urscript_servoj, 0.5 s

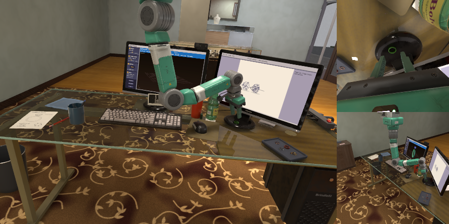R joints -145 10 -57 105 10 -92 -3, -455 -150 67, -28 -16 -95, 48 -88 0, 42. Torso joints 215. Base. Camera -103 968 528, 2 -92 -40, -100 -5 7
servoj([-2.5360, 0.1736, -0.9922, 1.8397, 0.1758, -1.6014, -0.0592])
rq_move(157)
set_torso([0.215])
set_base([0.000, 0.000, 0.0000])

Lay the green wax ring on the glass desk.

servoj([-2.5533, 0.1925, -1.0024, 1.7107, 0.1875, -1.4763, -0.0500])
rq_move(177)
